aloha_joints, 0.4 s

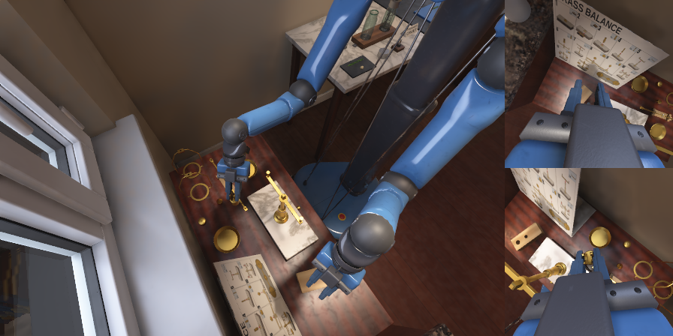R joints -15 31 81 19 -83 -33, 670 14 290, 36 42 -83, 77 -64 0, 18. L joints 16 24 110 0 -104 0, 605 369 373, 48 15 -87, 28 -96 -1, 27. Torso joints 804. Base. Camera 726 346 1054, -18 -45 -88, -87 48 -6
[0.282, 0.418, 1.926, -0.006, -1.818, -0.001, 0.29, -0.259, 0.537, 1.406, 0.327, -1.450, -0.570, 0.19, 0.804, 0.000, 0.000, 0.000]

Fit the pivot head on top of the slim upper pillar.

[0.283, 0.418, 1.928, -0.005, -1.819, -0.002, 0.29, -0.283, 0.512, 1.515, 0.402, -1.583, -0.685, 0.00, 0.804, 0.000, 0.000, 0.000]
